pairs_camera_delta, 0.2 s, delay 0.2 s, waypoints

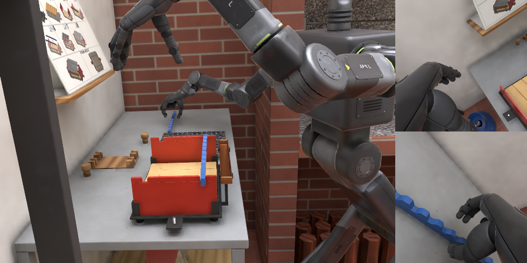R -125 -81 1847, -12 87 47, -99 -13 -2, 48, tips 15 15 124, 24 78 125, 6 78 126, -10 40 66, -21 39 59. L -97 -144 756, 10 87 48, 99 -3 -15, 96, tips 15 12 123, 21 -106 124, 4 -106 125, -13 -107 122, -28 -104 102. Base. Camera 1364, -5 -95 -31

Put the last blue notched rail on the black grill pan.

R: position x=-1 y=+10 z=+2 rotation rx=+0.1 ry=+0.2 rz=+0.2 thumb thumb_x=+0 thumb_y=+0 thumb_z=+0 ring ring_x=+0 ring_y=+0 ring_z=+0 little little_x=+0 little_y=+0 little_z=+0 | L: position x=+0 y=+0 z=+0 rotation rx=-0.1 ry=-0.2 rz=+0.2 | base forward=+0 left=+0 turn_left=+0.0
